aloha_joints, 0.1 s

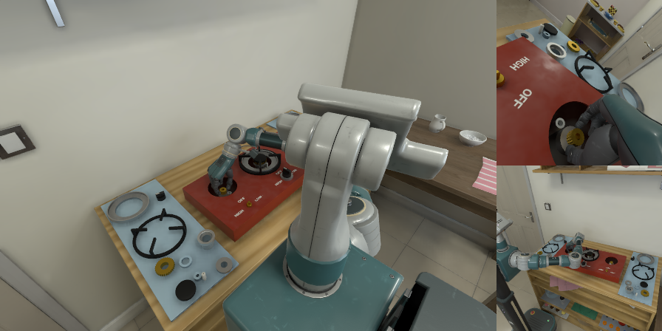R joints 71 56 -71 80 114 -76 -68, 554 -229 905, 0 2 -100, 6 100 2, 16, tips 16 25 124, 16 67 125, 7 45 70, -10 42 62, -22 40 56. Torso joints 657. Base. Camera -24 183 1558, 57 -55 -61, -71 -70 -4
[1.241, 0.977, -1.238, 1.397, 1.986, -1.321, -1.191, 0.17, 0.016, 0.025, 0.124, 0.016, 0.067, 0.125, 0.007, 0.045, 0.070, -0.010, 0.042, 0.062, -0.022, 0.040, 0.056, 0.657, 0.000, 0.000, 0.000]

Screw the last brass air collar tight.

[1.241, 0.976, -1.238, 1.396, 1.986, -1.321, -1.191, 0.11, 0.001, 0.030, 0.124, 0.030, 0.063, 0.125, 0.007, 0.045, 0.069, -0.010, 0.042, 0.062, -0.021, 0.040, 0.055, 0.657, 0.000, 0.000, 0.001]
